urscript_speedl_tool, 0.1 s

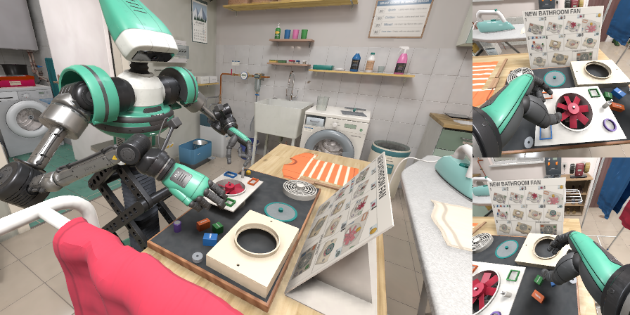R -44 323 516, 40 77 49, 78 -1 -63, 43, tips 15 18 124, 24 76 126, 6 76 125, -10 40 66, -21 39 59. L 22 341 794, -15 83 -53, -96 0 27, 29, tips 16 -16 124, 15 -77 125, 6 -44 74, -10 -41 64, -21 -39 58. Base. Camera 498, 2 38 93, 100 -5 0

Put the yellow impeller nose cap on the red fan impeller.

speedl(in_tool([0.000, 0.000, 0.000, 0.00, 0.00, 0.00]), a=5) # right
rq_move(140) # right
set_thumb([0.000, 0.000, 0.000]) # right
set_index([0.000, 0.000, 0.000]) # right
set_middle([0.000, 0.000, 0.000]) # right
set_ring([0.000, 0.000, 0.000]) # right
set_little([0.000, 0.000, 0.000]) # right
speedl(in_tool([-0.209, -0.038, -0.095, 0.02, 0.20, -0.05]), a=5) # left
rq_move(178) # left
set_thumb([0.000, 0.000, 0.000]) # left
set_index([0.000, 0.000, 0.000]) # left
set_middle([0.000, 0.000, 0.000]) # left
set_ring([0.000, 0.000, 0.000]) # left
set_little([0.000, 0.000, 0.000]) # left
set_base([0.000, 0.000, 0.00])
